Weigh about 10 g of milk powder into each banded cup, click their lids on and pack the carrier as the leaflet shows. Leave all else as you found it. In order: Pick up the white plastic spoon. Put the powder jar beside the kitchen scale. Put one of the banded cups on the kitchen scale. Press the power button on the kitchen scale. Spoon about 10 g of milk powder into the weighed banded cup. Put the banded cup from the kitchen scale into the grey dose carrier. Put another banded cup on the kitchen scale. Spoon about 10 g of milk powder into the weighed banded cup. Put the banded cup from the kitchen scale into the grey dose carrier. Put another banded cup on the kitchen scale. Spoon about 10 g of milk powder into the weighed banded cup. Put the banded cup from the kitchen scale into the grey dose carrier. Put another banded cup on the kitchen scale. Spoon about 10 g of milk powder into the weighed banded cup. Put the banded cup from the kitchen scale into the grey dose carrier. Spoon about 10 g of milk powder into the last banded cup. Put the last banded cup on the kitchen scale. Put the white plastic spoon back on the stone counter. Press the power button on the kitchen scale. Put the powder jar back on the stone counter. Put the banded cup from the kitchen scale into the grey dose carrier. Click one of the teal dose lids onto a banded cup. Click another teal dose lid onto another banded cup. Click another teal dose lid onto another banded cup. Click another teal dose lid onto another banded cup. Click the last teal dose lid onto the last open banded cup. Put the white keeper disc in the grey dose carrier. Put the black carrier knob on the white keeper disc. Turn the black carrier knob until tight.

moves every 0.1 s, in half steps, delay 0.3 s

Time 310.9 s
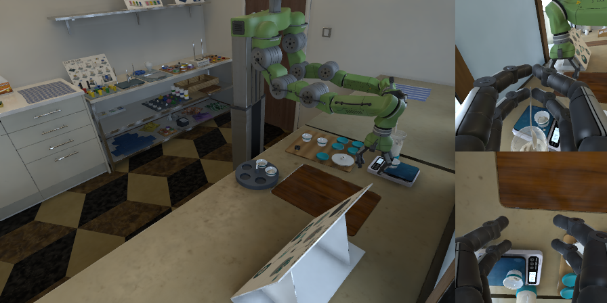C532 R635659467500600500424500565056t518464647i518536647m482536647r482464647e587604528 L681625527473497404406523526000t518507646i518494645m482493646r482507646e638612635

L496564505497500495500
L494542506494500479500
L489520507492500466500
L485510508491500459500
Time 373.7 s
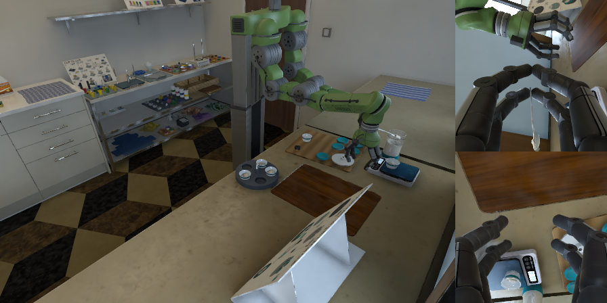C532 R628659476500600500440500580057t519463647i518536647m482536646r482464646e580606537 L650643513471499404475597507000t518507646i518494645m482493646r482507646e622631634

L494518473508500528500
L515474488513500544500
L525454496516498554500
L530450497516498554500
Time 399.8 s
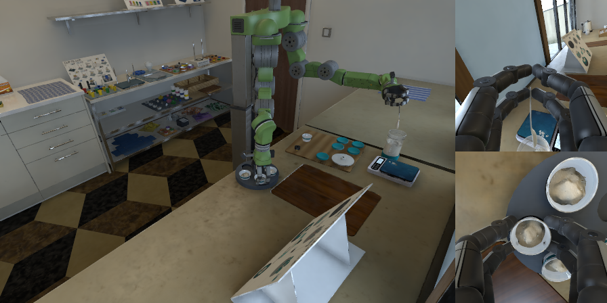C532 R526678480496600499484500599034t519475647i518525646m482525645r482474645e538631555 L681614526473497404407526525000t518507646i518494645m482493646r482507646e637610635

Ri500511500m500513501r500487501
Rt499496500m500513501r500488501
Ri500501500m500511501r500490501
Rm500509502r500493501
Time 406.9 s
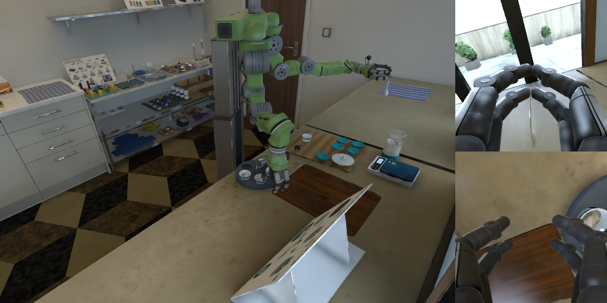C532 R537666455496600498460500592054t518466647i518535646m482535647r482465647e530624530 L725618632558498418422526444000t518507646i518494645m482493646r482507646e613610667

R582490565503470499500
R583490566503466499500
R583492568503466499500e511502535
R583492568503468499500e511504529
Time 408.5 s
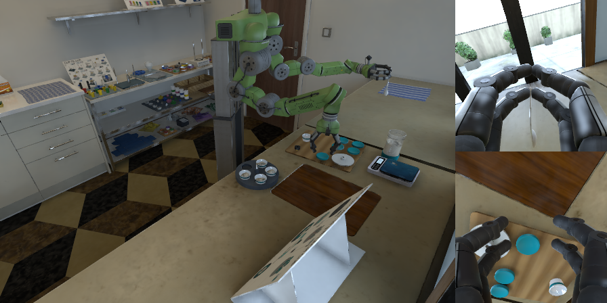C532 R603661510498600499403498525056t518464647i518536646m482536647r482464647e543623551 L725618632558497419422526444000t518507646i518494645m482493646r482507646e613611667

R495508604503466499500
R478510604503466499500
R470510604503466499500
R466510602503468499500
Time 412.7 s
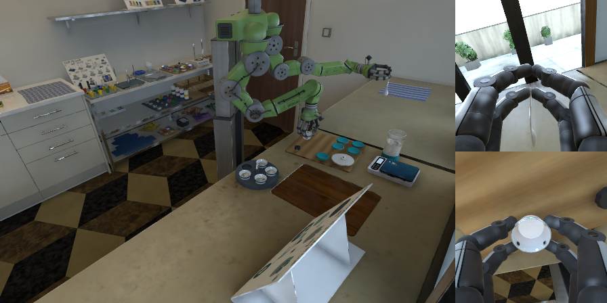C532 R599673568500600500415500448033t518476646i518524646m482524646r482476646e526632561 L725618633558497418422526444000t518507646i518494645m482493646r482507646e613610667

hold
hold
hold
R513494500
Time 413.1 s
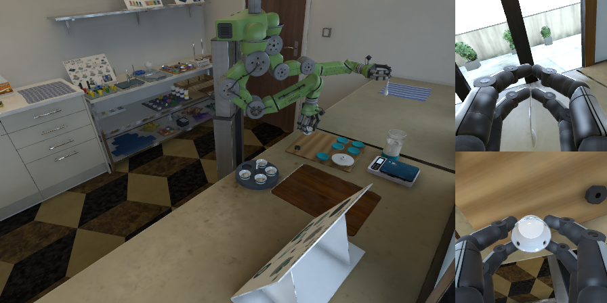C532 R599668568500600500415500448033t518476646i518524646m482524646r482476646e526630561 L725618633558497418422526444000t518507646i518494645m482493646r482507646e613610667

R530490497500498500500
R552490477501494498500
R567492451499490497500
R573496432499488497500
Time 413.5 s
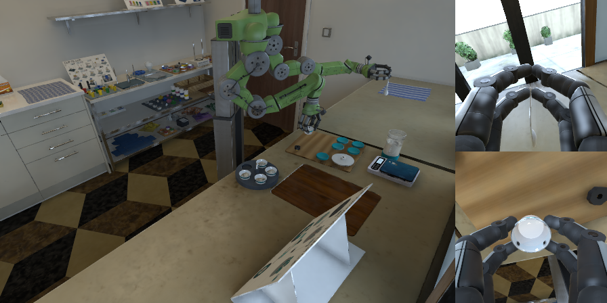C532 R603667568500600500415500447033t518476646i518524646m482524646r482476646e530629561 L724618633558497419422526444000t518507646i518494645m482493646r482507646e613610667

R575498422497486495500
R571500418497484495500
R571498418497484495500
R571498418498484493500
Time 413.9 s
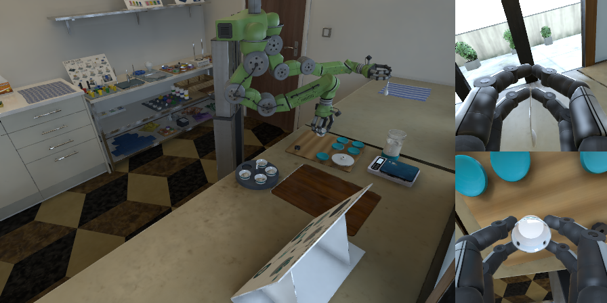C532 R618667555501600499420500440033t518476646i518524646m482524646r482476646e544627560 L725619633558498419422526444000t518507646i518494645m482493646r482507646e613610667

R571500418496484492500
R572500417496484494500
R574500417496484494500
R573498419496484494500
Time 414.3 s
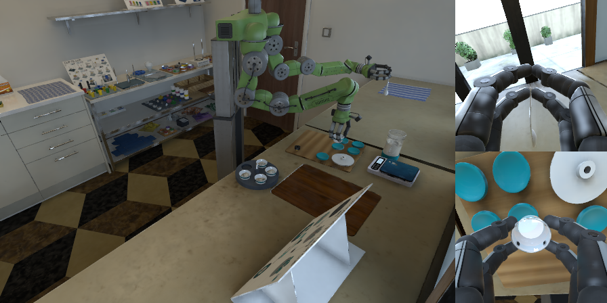C532 R634667538503600498428501431033t518476646i518524646m482524646r482476646e559624554 L725618633558497419422526444000t518507646i518494645m482493646r482507646e613611667

R571498418496486492500
R571500418496486492500
R571500418496484494500
R573498419496484494500
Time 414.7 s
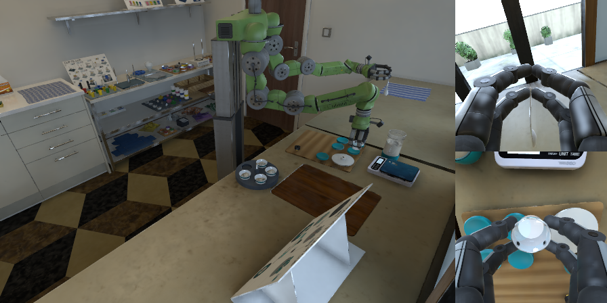C532 R651667520505600497436501423032t518476646i518524646m482524646r482476646e575619545 L725619632558498419422526444000t518507646i518494645m482493646r482507646e613611667

R573500421496484492500
R564502429496486492500
R550506445496490494500
R528514467497494495500
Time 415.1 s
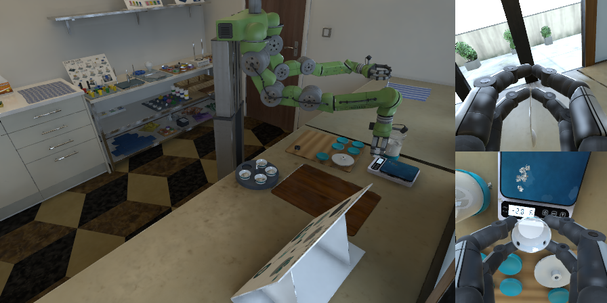C532 R667668502508600496445500416032t518476646i518524646m482524646r482476646e590608534 L725618632558498419422526443000t518507646i518494645m482493646r482507646e613611667

R509522486
R499526496
R498522499t500504499i500495498m500494498r500505499
R496514501t500501500i500498500m500498500r500502500
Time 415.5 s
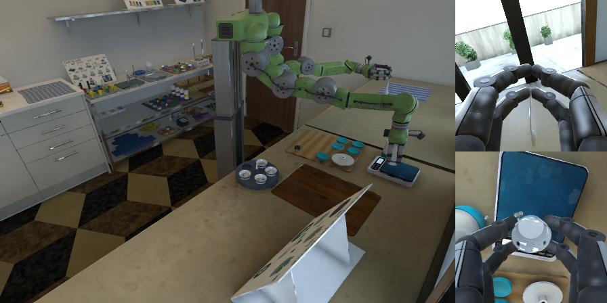C532 R674671494509599495450500414032t518476646i518524646m482524646r482476646e597600529 L725618632558498419422526444000t518507646i518494645m482493646r482507646e613611667

Rt500499500i500501500m500501500r500499500
Rt500498500i500502500m500503500r500498500
Rt500497500i500503500m500503500r500497500
Rt500497500i500503500m500504500r500497500
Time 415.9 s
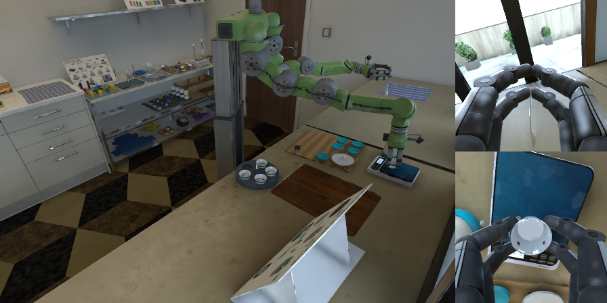C532 R674674494510599495450501414032t518476646i518524646m482524646r482476646e598601529 L725618632558497418422526444000t518507646i518494645m482493646r482507646e613611667

Rt500493500i500508500m500508500r500493500
R495498503t500493501i500508501m500508501r500493501
Rr500494501
Rt500497500
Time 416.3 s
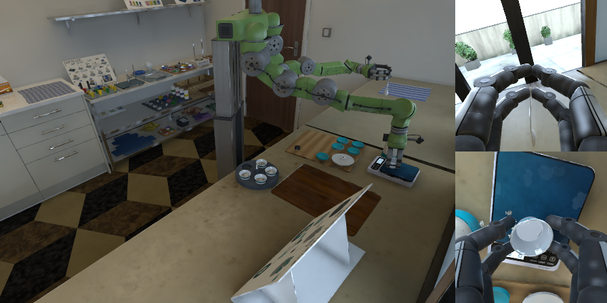C532 R675674494510599495450501414041t518471646i518528646m482528646r482472646e598601529 L725618632558497418422526444000t518507646i518494645m482493646r482507646e613611667

Rr500498500
Ri500501500
hold
hold
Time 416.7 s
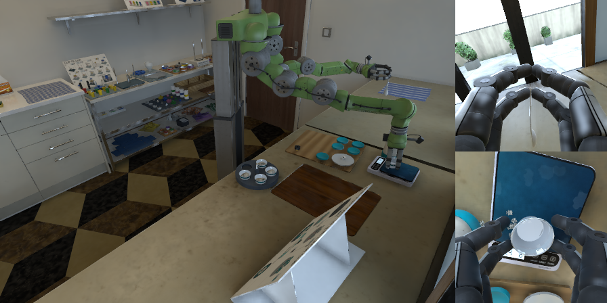C532 R675674494510599495450501414052t518466647i518534647m482534647r482466647e598601529 L725618632558497418422526444000t518507646i518494645m482493646r482507646e613611667

hold
hold
R493498502
hold
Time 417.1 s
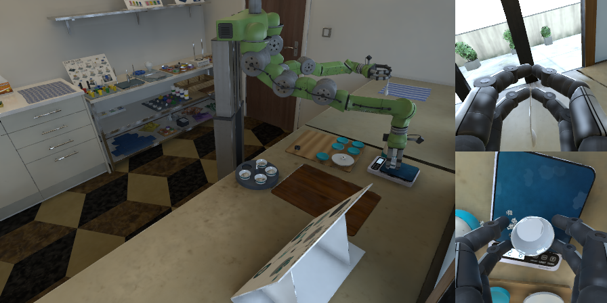C532 R675674494510599495450501414053t518465646i518534647m482534647r482466647e598601529 L725618632558497418422526444000t518507646i518494645m482493646r482507646e613611667

R493498502
hold
hold
hold
hold
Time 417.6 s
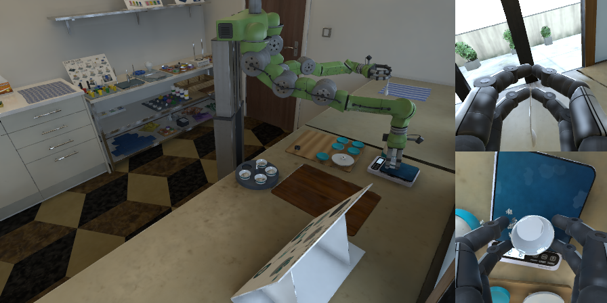C532 R674675494510599495450501414053t518465646i518534647m482534647r482466647e597602529 L725618632558497418422526444000t518507646i518494645m482493646r482507646e613611667

hold
hold
hold
hold
hold
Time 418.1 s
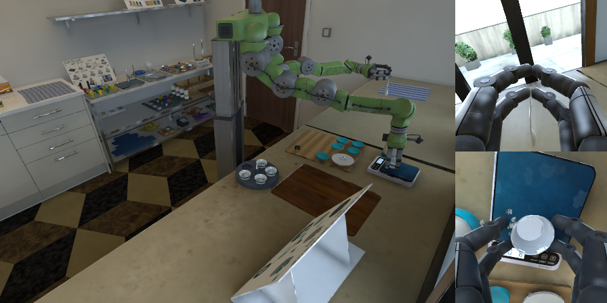C532 R674674494510599495450501414053t518465646i518534647m482534647r482466647e597602529 L725618632558497418422526444000t518507646i518494645m482493646r482507646e613611667

hold
hold
hold
hold
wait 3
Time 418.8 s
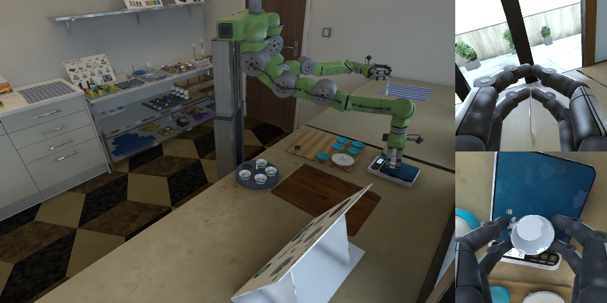C532 R674674494510599495450501414053t518465646i518534647m482534647r482466647e597602529 L725618632558497418422526444000t518507646i518494645m482493646r482507646e613611667

hold
hold
hold
hold
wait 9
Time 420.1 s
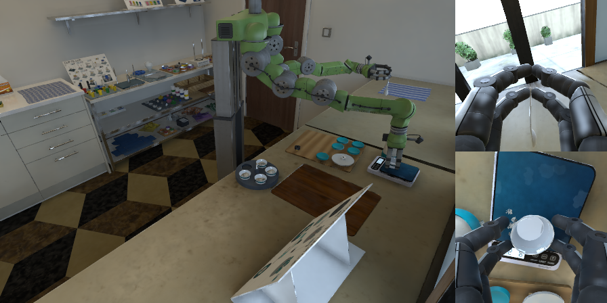C532 R674674494510599495450501414053t518465646i518534647m482534647r482466647e597602529 L725618632558497418422526444000t518507646i518494645m482493646r482507646e613611667

hold
hold
hold
hold
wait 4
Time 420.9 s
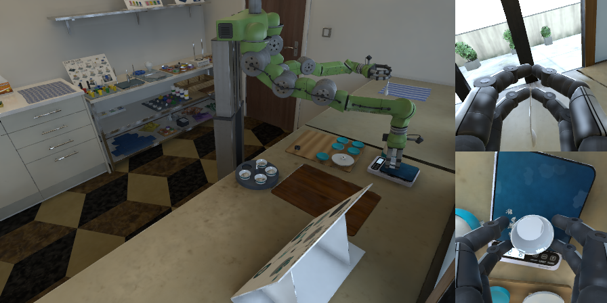C532 R674674494510599495450501414053t518465646i518534647m482534647r482466647e597602529 L725618632558497418422526444000t518507646i518494645m482493646r482507646e613611667

hold
hold
hold
hold
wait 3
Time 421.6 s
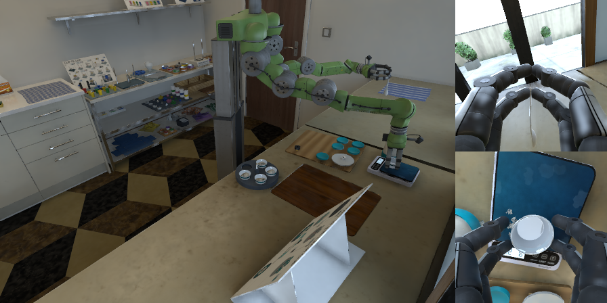C532 R674674494510599495450501414053t518465646i518534647m482534647r482466647e597602529 L725618632558497418422526444000t518507646i518494645m482493646r482507646e613611667

hold
hold
hold
hold
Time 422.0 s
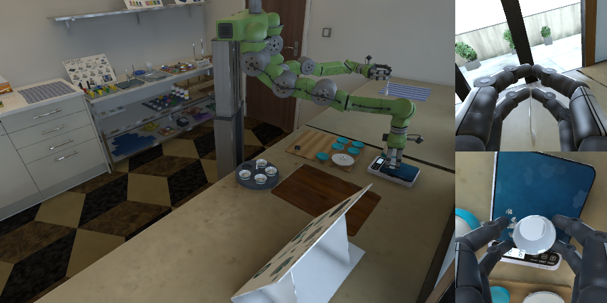C532 R674674494510599495450501414053t518465646i518534647m482534647r482466647e597602529 L725618632558497418422526444000t518507646i518494645m482493646r482507646e613611667

R496488501 L486498510500498500500e489510501
R496478501 L473498523500494500500e472526501
R493464502e503494499 L454498542500490500500e448532504
R491454501 L439496558502486501500
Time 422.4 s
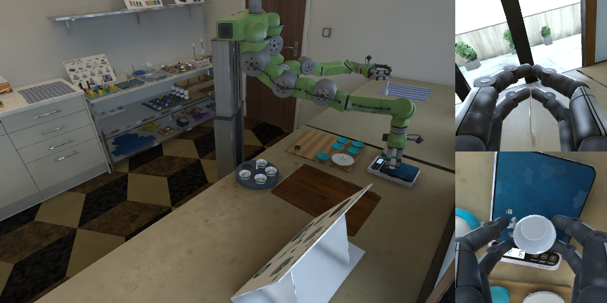C532 R675673494511599495450501414053t518465646i518534647m482534647r482466647e597602529 L723619634559498419422526443000t518507646i518494645m482493646r482507646e612611667

R493460502 L429496567502482501500
R494474500 L427498568500482500500
R496488501 L429500569499484497500
L437500563499486497500
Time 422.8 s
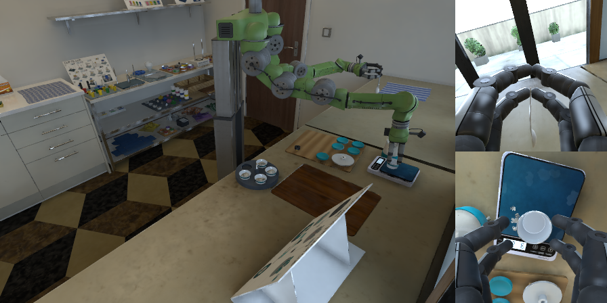C532 R674666494511599494450501414053t518465646i518534647m482534647r482466647e596601529 L713618645567499426428526435000t518507646i518494645m482493646r482507646e597618668

L453500547498488499500e457516496
Re502490501 L469498530498492499500e473520497
L485498514e492514499
Le502504501
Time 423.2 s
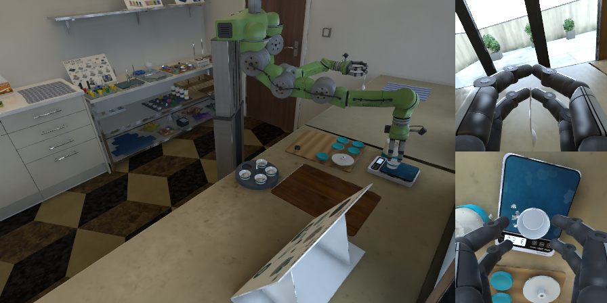C532 R674664494510599495450501414053t518465646i518534647m482534647r482466647e597600529 L700618659575498434437526427000t518507646i518494645m482493646r482507646e583621667

hold
hold
hold
L496498501
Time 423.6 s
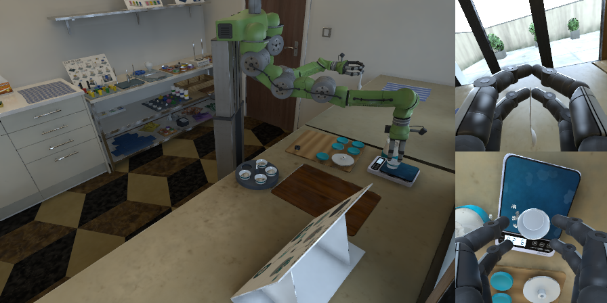C532 R674664494510599495450501414053t518465646i518534647m482534647r482466647e597599529 L698618660576498435438526426000t518507646i518494645m482493646r482507646e581623667

B497499496
B488499484
B475498467
B463497452
B455496442
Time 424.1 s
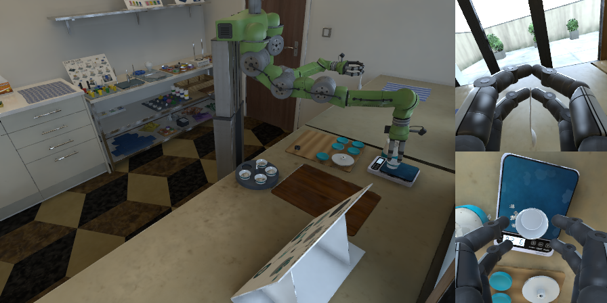C532 R668665490510599494447500415053t518465646i518534647m482534647r482466647e593599528 L698619656574498432435526428000t518507646i518494645m482493646r482507646e580623666

B450497435
B449497433
B452497436
B459497444
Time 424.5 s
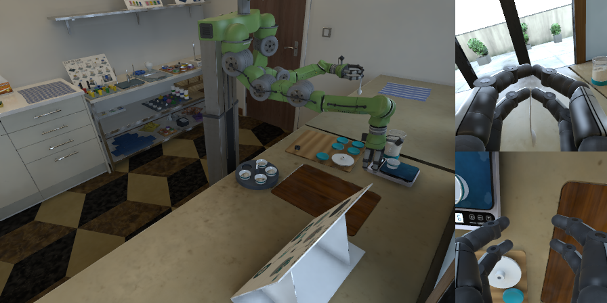C532 R629664473509599493434501424053t518465646i518534647m482534647r482466647e560600523 L683618633562497422425526439000t518507646i518494645m482493646r482507646e570623661

B468498457
B479499473
B493499487
B506497489
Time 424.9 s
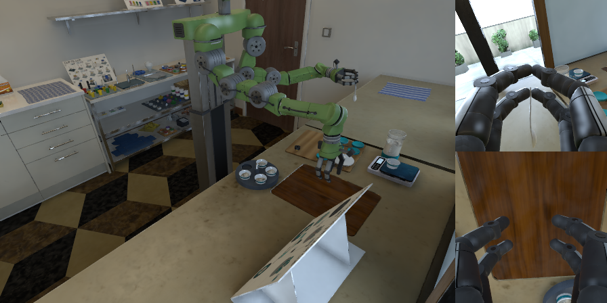C532 R586664463508599491423501436053t518465646i518534647m482534647r482466647e527599522 L667618610549498413416526453000t518507646i518494645m482493646r482507646e560623657

B517494480
B527490465
B536486453
B542484445
